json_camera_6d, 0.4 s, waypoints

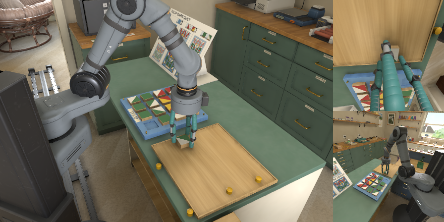R 64 98 961, 0 81 59, -37 55 -75, 60. Base. Camera 671, 0 -81 -58
{"arm": {"position": [0.064, 0.098, 0.961], "rotation": [0.928, 0.218, -0.302, -0.372, 0.546, -0.751], "gripper": 0.060}, "base": [0.000, 0.000, 0.000]}

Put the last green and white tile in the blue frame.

{"arm": {"position": [0.064, 0.098, 0.961], "rotation": [0.928, 0.217, -0.302, -0.372, 0.546, -0.751], "gripper": 0.043}, "base": [0.000, 0.000, 0.000]}
